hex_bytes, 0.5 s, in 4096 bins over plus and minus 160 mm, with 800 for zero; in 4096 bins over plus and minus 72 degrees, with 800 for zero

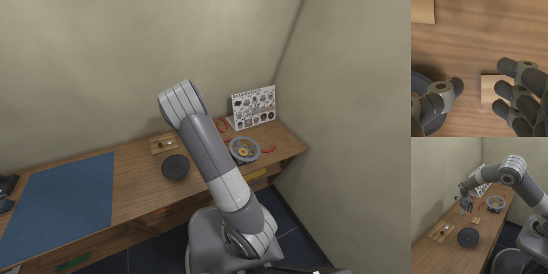R -92 717 614, 0 100 4, 92 -2 40, 38, tips 0 -32 176, 30 30 178, 0 29 178, -30 29 178. Base. Camera 865, 0 75 66, 100 0 0

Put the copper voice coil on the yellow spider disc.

B112E68968087E1801BFC800800800800800800800800800800800800800800800
